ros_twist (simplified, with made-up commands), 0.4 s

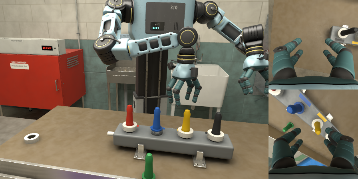R 461 -33 227, 6 -1 -100, -34 94 -3, 62, tips 19 -39 131, 19 39 131, -19 39 131, -19 -40 131. L 481 261 250, 42 -4 -90, -22 -97 -6, 60, tips 19 38 131, 19 -38 131, -19 -38 131, -19 38 131. Base. Camera 1101 -337 493, -93 18 -32, 19 98 0

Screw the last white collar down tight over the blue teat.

right_twist: {linear: {x: -0.065, y: -0.237, z: 0.038}, angular: {x: -0.30, y: -0.34, z: 1.11}}
right_gripper: {position: 0.062}
right_thumb: {thumb_x: 0.000, thumb_y: 0.000, thumb_z: 0.000}
right_index: {index_x: 0.000, index_y: 0.000, index_z: 0.000}
right_middle: {middle_x: 0.000, middle_y: 0.000, middle_z: 0.000}
right_ring: {ring_x: 0.000, ring_y: 0.000, ring_z: 0.000}
left_twist: {linear: {x: 0.000, y: -0.001, z: 0.000}, angular: {x: 0.00, y: 0.00, z: 0.00}}
left_gripper: {position: 0.060}
left_thumb: {thumb_x: 0.000, thumb_y: 0.000, thumb_z: 0.000}
left_index: {index_x: 0.000, index_y: 0.000, index_z: 0.000}
left_middle: {middle_x: 0.000, middle_y: 0.000, middle_z: 0.000}
left_ring: {ring_x: 0.000, ring_y: 0.000, ring_z: 0.000}
cmd_vel: {linear: {x: 0.000, y: 0.000}, angular: {z: 0.000}}
